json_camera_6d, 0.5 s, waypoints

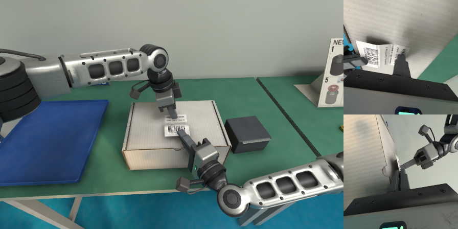R 30 61 479, -49 -61 63, 0 -72 -69, 2. L 7 1 548, 26 68 68, -5 -70 72, 0. Base. Head -4 44. Camera 510, 0 -72 -69
{"right": {"position": [0.030, 0.061, 0.479], "rotation": [-0.872, 0.337, -0.356, 0.004, -0.721, -0.693], "gripper": 0.002}, "left": {"position": [0.007, 0.001, 0.548], "rotation": [-0.965, 0.217, 0.149, -0.045, -0.696, 0.716], "gripper": 0.000}, "base": [0.000, 0.000, 0.000], "head": [-0.069, 0.767]}

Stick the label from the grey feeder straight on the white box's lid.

{"right": {"position": [0.035, 0.064, 0.469], "rotation": [-0.872, 0.337, -0.355, 0.004, -0.720, -0.693], "gripper": 0.010}, "left": {"position": [0.006, 0.004, 0.551], "rotation": [-0.965, 0.216, 0.147, -0.046, -0.695, 0.717], "gripper": 0.000}, "base": [0.000, 0.000, 0.000], "head": [-0.068, 0.768]}
